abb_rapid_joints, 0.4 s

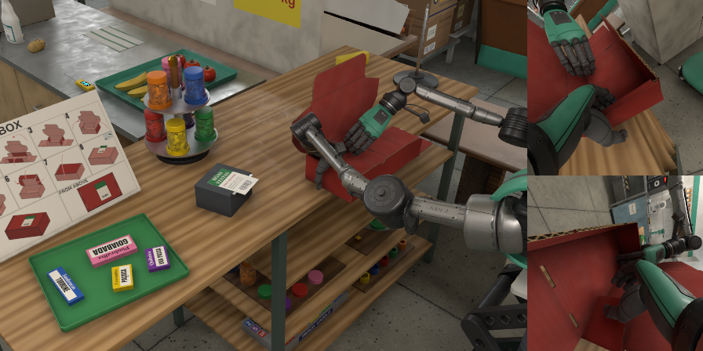R joints 61 29 -41 71 86 -71 -96, 633 -105 938, 52 17 -84, -29 96 1, 44, tips 15 14 124, 21 73 125, 4 73 125, -12 74 121, -28 76 109. L joints 77 10 -51 40 80 -85 -69, 616 65 911, 0 11 -99, 2 99 11, 52, tips 15 -13 124, 21 -79 125, 4 -81 125, -12 -81 121, -27 -83 110. Torso joints 257. Base. Camera -114 1103 1820, 56 -60 -58, -73 -68 -1
T_ROB_R: MoveAbsJ [61.4,28.8,-41.2,71.0,86.3,-70.8,-95.6], vmax, fine, tool0;
T_ROB_R: g_MoveTo 44.5;
T_ROB_R: Set_thumb [14.7,13.9,124.1];
T_ROB_R: Set_index [21.2,73.4,125.2];
T_ROB_R: Set_middle [4.1,73.2,125.3];
T_ROB_R: Set_ring [-12.1,73.6,121.1];
T_ROB_R: Set_little [-27.6,75.6,109.2];
T_ROB_L: MoveAbsJ [77.0,9.6,-51.0,40.2,79.5,-85.2,-69.1], vmax, fine, tool0;
T_ROB_L: g_MoveTo 51.9;
T_ROB_L: Set_thumb [15.0,-13.4,124.1];
T_ROB_L: Set_index [21.3,-79.5,125.2];
T_ROB_L: Set_middle [4.1,-81.1,125.1];
T_ROB_L: Set_ring [-12.3,-81.0,121.2];
T_ROB_L: Set_little [-27.5,-83.1,109.6];
Set_torso [257.0];
Set_base [0.0,0.0,0.0];

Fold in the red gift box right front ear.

T_ROB_R: MoveAbsJ [62.3,34.9,-40.6,80.5,83.2,-74.4,-74.1], vmax, fine, tool0;
T_ROB_R: g_MoveTo 44.0;
T_ROB_R: Set_thumb [14.8,14.4,124.1];
T_ROB_R: Set_index [21.2,73.5,125.1];
T_ROB_R: Set_middle [4.1,73.6,125.5];
T_ROB_R: Set_ring [-12.1,73.7,121.2];
T_ROB_R: Set_little [-27.5,75.8,109.2];
T_ROB_L: MoveAbsJ [77.2,7.8,-52.4,36.6,78.1,-83.9,-70.2], vmax, fine, tool0;
T_ROB_L: g_MoveTo 61.8;
T_ROB_L: Set_thumb [15.1,-13.5,124.1];
T_ROB_L: Set_index [18.0,-96.4,125.3];
T_ROB_L: Set_middle [4.1,-85.1,127.0];
T_ROB_L: Set_ring [-12.2,-81.2,121.3];
T_ROB_L: Set_little [-27.4,-82.3,109.6];
Set_torso [256.1];
Set_base [0.1,0.0,0.0];
